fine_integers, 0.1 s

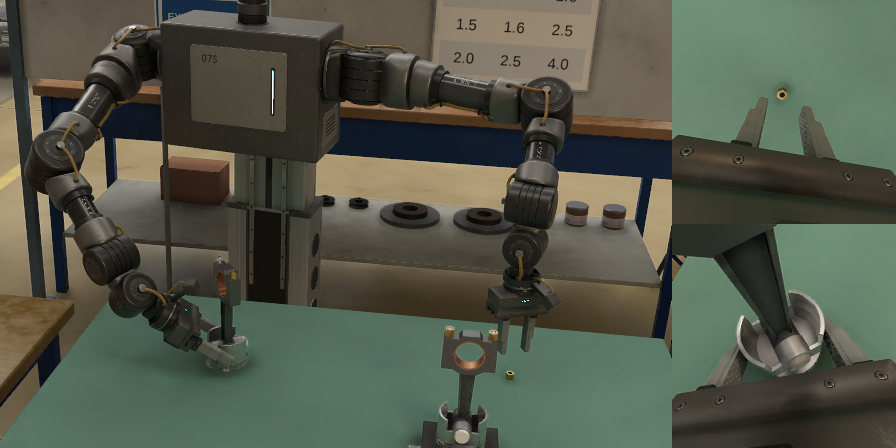R 452 97 33, -35 74 -57, 90 43 0, 80. L 332 637 76, 0 0 -100, 53 -85 0, 37. Camera 1977 725 969, -89 -24 -38, -28 96 4
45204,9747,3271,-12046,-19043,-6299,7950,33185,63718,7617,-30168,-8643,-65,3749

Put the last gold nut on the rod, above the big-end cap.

45196,9764,3277,-12034,-19046,-6294,6625,33188,63641,7088,-30132,-8776,-61,3749
